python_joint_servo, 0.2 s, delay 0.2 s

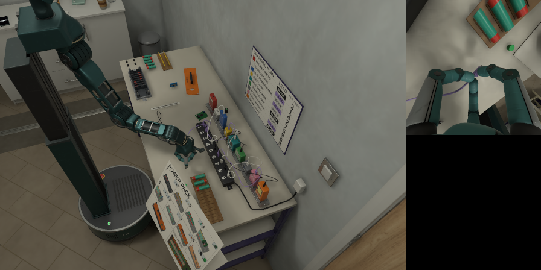R joints 44 22 77 27 -75 115, 441 -318 49, -4 -17 -98, -96 -27 9, 7, tips 0 -7 137, 15 9 147, -8 5 137. Torso joints 784. Base. Camera 221 -1145 1298, 22 60 -77, 94 -34 1
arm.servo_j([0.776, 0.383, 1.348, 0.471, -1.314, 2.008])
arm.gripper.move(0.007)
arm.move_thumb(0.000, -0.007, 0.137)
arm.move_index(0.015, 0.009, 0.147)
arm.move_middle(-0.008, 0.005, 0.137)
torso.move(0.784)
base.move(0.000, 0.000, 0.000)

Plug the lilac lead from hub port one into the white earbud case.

arm.gripper.move(0.000)
arm.move_thumb(0.000, 0.005, 0.126)
arm.move_index(0.005, 0.004, 0.150)
arm.move_middle(0.007, -0.004, 0.123)
